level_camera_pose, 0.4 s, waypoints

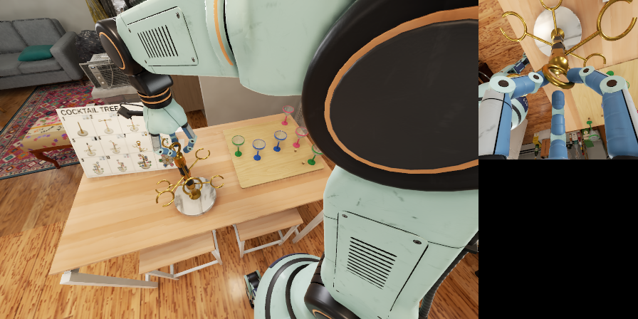R -170 352 315, -1 100 1, 54 0 84, 25, tips 0 -19 145, 20 10 146, -18 10 146. Base. Head -16 52. Camera 1550, 0 79 62, 100 0 0
R458588329499600501554500584025t500500500i500500500m500500500 B500500500 E500500

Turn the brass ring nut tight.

R457589329500600501567500575025t500494503i485504496
